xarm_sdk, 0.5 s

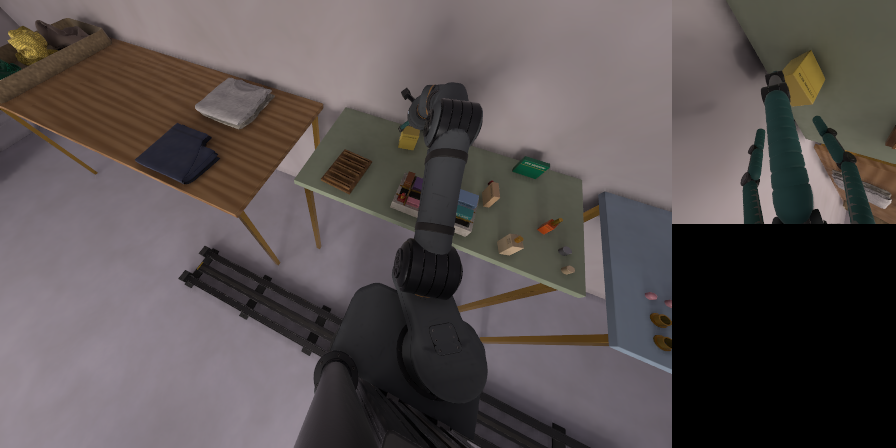R 846 243 134, 65 14 -75, -70 -28 -66, 100. Base. Camera -2 196 753, 42 20 -89, 43 -90 0
arm.set_servo_cartesian([846.1, 243.2, 133.5, -138.7, -4.8, -72.4])
arm.set_gripper_position(664)
base.move(0.0, 0.0, 0.0)

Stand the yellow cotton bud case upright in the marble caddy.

arm.set_servo_cartesian([880.3, 249.8, 118.8, -133.1, 0.0, -78.1])
